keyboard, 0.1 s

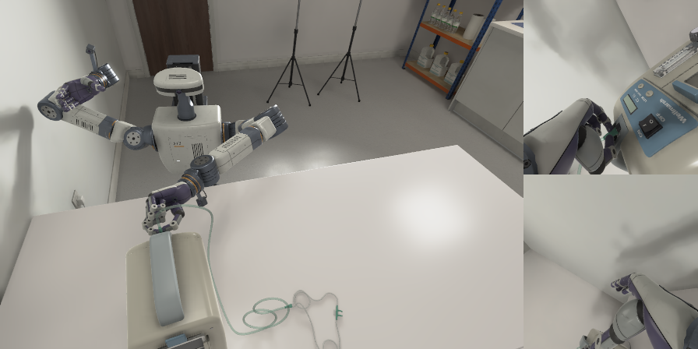R -535 444 811, 57 -15 -81, -81 0 -58, 96, tips 15 -12 123, 21 106 124, 4 106 125, -13 107 122, -28 104 102. L -220 575 397, 13 0 -99, 99 1 13, 0, tips 13 -36 106, 19 -53 110, 7 -45 62, -10 -43 56, -22 -42 51. Camera 1628, 2 69 73, 100 -3 0

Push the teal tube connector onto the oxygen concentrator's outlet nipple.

L> r2
